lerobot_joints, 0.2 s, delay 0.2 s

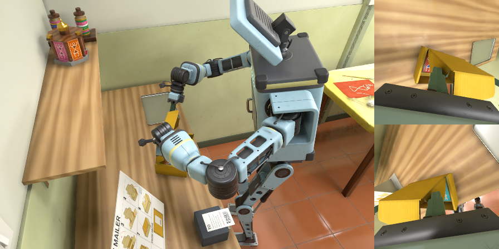R joints 64 25 -54 102 62 -85 69, 481 -45 190, 19 41 -89, -10 -89 -44, 0. L joints 90 53 -88 102 93 -60 49, 488 195 189, 14 -43 -89, 2 -90 43, 0. Torso joints 505. Base. Camera 297 1010 1095, 7 -74 -67, -100 -9 0
{"right_j1.pos": 64.2, "right_j2.pos": 25.2, "right_j3.pos": -54.3, "right_j4.pos": 102.3, "right_j5.pos": 61.9, "right_j6.pos": -85.0, "right_j7.pos": 69.3, "right_grip.pos": 0, "left_j1.pos": 90.2, "left_j2.pos": 52.6, "left_j3.pos": -88.3, "left_j4.pos": 102.1, "left_j5.pos": 93.5, "left_j6.pos": -60.4, "left_j7.pos": 49.5, "left_grip.pos": 0, "t1.pos": 504.9, "forward.pos": 0.0, "left.pos": 0.0, "turn_left.pos": 0.0}

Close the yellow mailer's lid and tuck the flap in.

{"right_j1.pos": 57.6, "right_j2.pos": 30.4, "right_j3.pos": -59.5, "right_j4.pos": 118.0, "right_j5.pos": 45.2, "right_j6.pos": -79.2, "right_j7.pos": 75.8, "right_grip.pos": 0, "left_j1.pos": 85.1, "left_j2.pos": 61.5, "left_j3.pos": -90.4, "left_j4.pos": 118.6, "left_j5.pos": 72.6, "left_j6.pos": -47.9, "left_j7.pos": 60.4, "left_grip.pos": 0, "t1.pos": 504.4, "forward.pos": -0.1, "left.pos": 0.0, "turn_left.pos": 0.0}
